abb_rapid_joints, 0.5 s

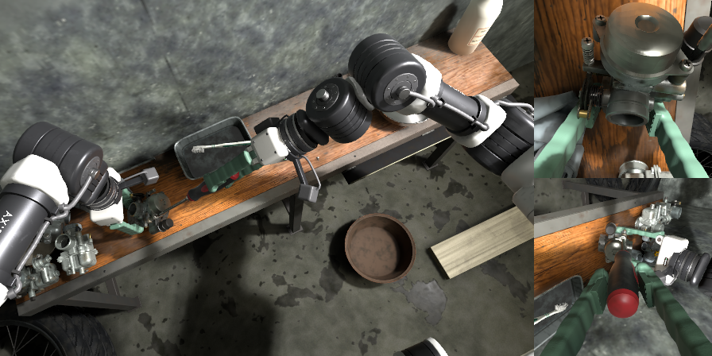R joints 112 13 -47 97 -72 -15 146, 687 106 193, 17 79 -59, -20 61 76, 27. L joints 150 28 -119 74 -71 15 -146, 762 317 30, 1 2 -100, -98 22 0, 42. Torso joints 41. Camera 421 102 805, 35 -11 -93, -42 -91 -5
T_ROB_R: MoveAbsJ [111.8,13.3,-47.1,96.8,-72.4,-14.5,145.6], vmax, fine, tool0;
T_ROB_R: g_MoveTo 27.1;
T_ROB_L: MoveAbsJ [149.9,27.5,-119.2,74.4,-70.9,15.4,-145.8], vmax, fine, tool0;
T_ROB_L: g_MoveTo 42.4;
Set_torso [40.9];

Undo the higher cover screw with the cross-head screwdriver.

T_ROB_R: MoveAbsJ [111.5,12.7,-47.5,96.0,-71.7,-15.1,144.9], vmax, fine, tool0;
T_ROB_R: g_MoveTo 0.3;
T_ROB_L: MoveAbsJ [149.6,27.2,-119.4,74.2,-70.9,15.2,-145.8], vmax, fine, tool0;
T_ROB_L: g_MoveTo 33.3;
